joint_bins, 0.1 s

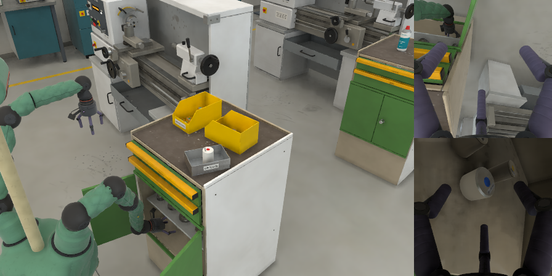R joints 31 63 68 30 18 -62 70, 558 -408 69, 66 -62 -43, 31 -29 90, 92. L joints -37 34 -4 71 -16 91 39, 492 -56 740, 0 0 -100, 0 100 0, 102. Torso joints 12. Camera -917 -928 1707, 82 17 -55, 19 -98 -1

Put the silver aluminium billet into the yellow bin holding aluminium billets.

129 130 122 127 130 138 125 231 128 128 128 128 128 128 128 255 128
